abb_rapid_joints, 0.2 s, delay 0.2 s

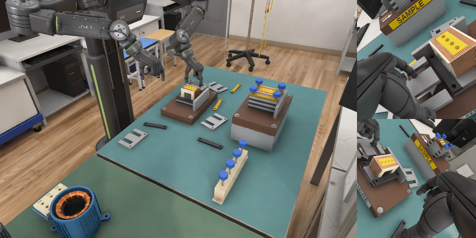R joints 102 82 -116 125 65 -45 31, 453 -290 181, 0 0 -100, 93 37 0, 46, tips 13 -1 104, 13 80 105, 5 37 62, -8 34 55, -18 33 50. L joints 78 11 -109 94 36 -66 106, 508 -71 72, -1 -15 -99, -100 -1 1, 40, tips 13 -3 105, 14 -73 106, 5 -38 53, -8 -36 47, -18 -35 43. Torso joints 742. Base. Camera 1008 -978 617, -44 68 -58, 85 52 -3
T_ROB_R: MoveAbsJ [102.4,82.2,-116.0,125.3,64.9,-44.5,30.9], vmax, fine, tool0;
T_ROB_R: g_MoveTo 46.3;
T_ROB_R: Set_thumb [12.9,-0.8,104.5];
T_ROB_R: Set_index [13.2,79.7,105.4];
T_ROB_R: Set_middle [5.1,36.6,62.2];
T_ROB_R: Set_ring [-8.0,33.9,55.5];
T_ROB_R: Set_little [-17.8,33.0,49.7];
T_ROB_L: MoveAbsJ [78.4,10.5,-108.7,93.5,36.2,-66.2,106.2], vmax, fine, tool0;
T_ROB_L: g_MoveTo 39.8;
T_ROB_L: Set_thumb [12.7,-2.8,104.7];
T_ROB_L: Set_index [13.8,-72.7,105.6];
T_ROB_L: Set_middle [5.3,-37.8,53.0];
T_ROB_L: Set_ring [-8.3,-36.0,46.7];
T_ROB_L: Set_little [-18.4,-35.0,43.2];
Set_torso [742.1];
Set_base [0.0,0.0,0.0];

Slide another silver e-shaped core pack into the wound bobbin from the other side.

T_ROB_R: MoveAbsJ [102.4,82.2,-116.0,125.3,64.9,-44.5,31.0], vmax, fine, tool0;
T_ROB_R: Set_thumb [12.5,-0.5,104.5];
T_ROB_R: Set_index [13.1,79.9,105.4];
T_ROB_R: Set_middle [5.1,36.6,62.3];
T_ROB_R: Set_ring [-8.1,33.3,55.0];
T_ROB_R: Set_little [-17.7,33.0,49.7];
T_ROB_L: MoveAbsJ [77.4,8.6,-108.7,90.8,35.4,-65.4,105.7], vmax, fine, tool0;
T_ROB_L: g_MoveTo 24.5;
T_ROB_L: Set_thumb [15.3,-40.5,97.4];
T_ROB_L: Set_index [16.6,-36.4,96.4];
T_ROB_L: Set_middle [5.3,-37.9,52.9];
T_ROB_L: Set_ring [-8.4,-35.7,46.7];
T_ROB_L: Set_little [-18.1,-35.0,43.3];
Set_base [0.0,-0.1,0.0];
